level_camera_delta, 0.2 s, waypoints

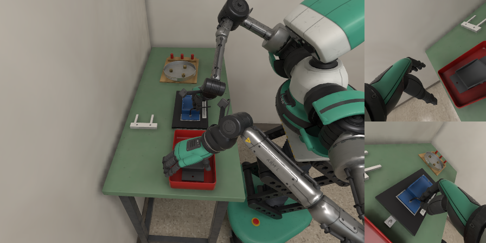R 53 614 700, -4 100 6, -22 -7 97, 0, tips 15 38 124, 23 53 126, 7 53 125, -10 43 56, -22 42 51. L 8 527 343, 0 100 0, 100 0 -8, 96, tips 15 10 124, 21 -102 125, 4 -104 125, -12 -104 121, -28 -102 104. Base. Camera 695, -1 71 71, 100 2 0

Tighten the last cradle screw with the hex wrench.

R499496505500483500500t502515494i499492497m499492496r500500499l500500501 L500500501t500501500i500499500m500501500r500500500l500498500 B500500500
